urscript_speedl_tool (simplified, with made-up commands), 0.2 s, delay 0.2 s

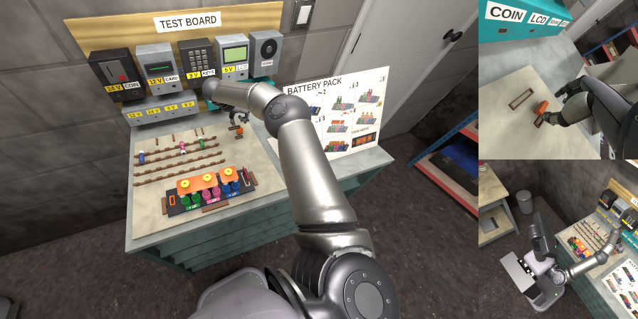R 2 470 556, 0 100 -1, 90 0 43, 23, tips 13 14 105, 13 64 105, 5 36 63, -8 34 55. Base. Head -25 52. Camera 1385, 0 79 61, 100 0 0

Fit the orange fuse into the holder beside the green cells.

speedl(in_tool([-0.003, 0.001, 0.086, -0.01, 0.02, 0.00]), a=5)
rq_move(181)
set_thumb([0.000, 0.000, 0.000])
set_index([0.000, 0.000, 0.000])
set_middle([0.000, 0.000, 0.000])
set_ring([0.000, 0.000, 0.000])
set_base([0.000, 0.000, 0.00])
set_head([0.00, 0.00])
